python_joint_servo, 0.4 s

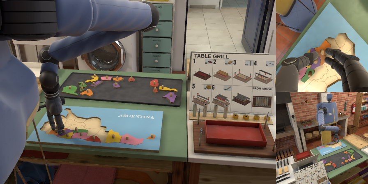R joints 75 32 -116 127 -67 -33 148, 451 -102 838, 5 3 -100, 84 54 5, 19, tips 0 -22 176, 15 19 178, -15 19 178. Torso joints 875. Base. Camera -636 -547 1670, 86 5 -50, 5 -100 -2
arm.servo_j([1.305, 0.559, -2.028, 2.214, -1.176, -0.584, 2.588])
arm.gripper.move(0.019)
arm.move_thumb(0.000, -0.022, 0.176)
arm.move_index(0.015, 0.019, 0.178)
arm.move_middle(-0.015, 0.019, 0.178)
torso.move(0.875)
base.move(0.000, 0.000, 0.000)

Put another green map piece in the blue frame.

arm.servo_j([1.334, 0.558, -2.011, 2.241, -1.206, -0.557, 2.622])
arm.gripper.move(0.018)
arm.move_thumb(0.000, -0.021, 0.177)
arm.move_index(0.015, 0.018, 0.178)
arm.move_middle(-0.015, 0.018, 0.178)
